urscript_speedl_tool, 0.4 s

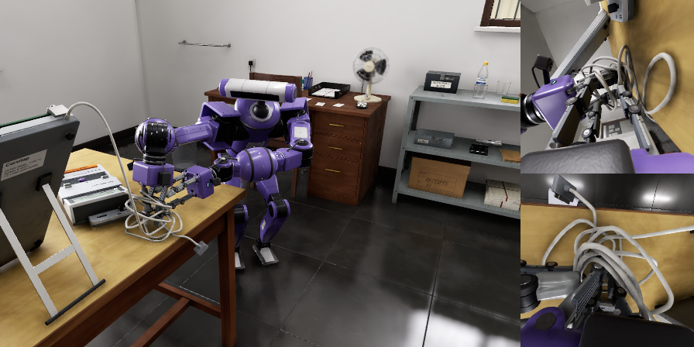R -321 568 969, -12 97 -23, -61 -25 -75, 5. L -280 532 1024, -62 6 -78, 7 100 2, 40. Camera 1376, 0 40 92, 100 -1 0

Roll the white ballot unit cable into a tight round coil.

speedl(in_tool([0.000, 0.000, -0.016, 0.00, 0.00, 0.00]), a=5) # right
rq_move(239) # right
speedl(in_tool([0.000, 0.001, 0.003, 0.05, 0.00, -0.01]), a=5) # left
rq_move(183) # left
